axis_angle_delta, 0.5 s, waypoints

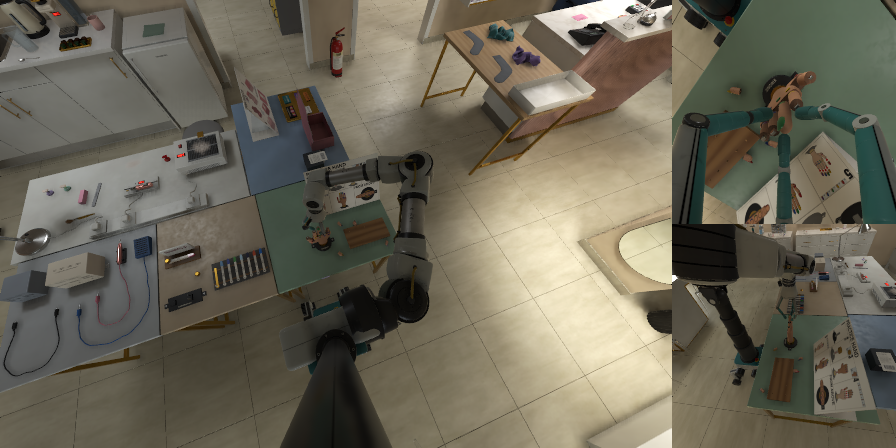R 447 -82 233, -2 3 -100, 98 18 -2, 30, tips 0 -21 199, 19 11 200, -18 11 199. Base. Camera 32 -27 1234, 37 -13 -92, -34 -94 0

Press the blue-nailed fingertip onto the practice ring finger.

position: 2.4 -5.0 1.4; gripper: 3.6; thumb: 0.0 -0.3 0.0; index: 0.2 0.2 0.0; middle: -0.2 0.2 0.0
base: 0.0 0.0 0.0
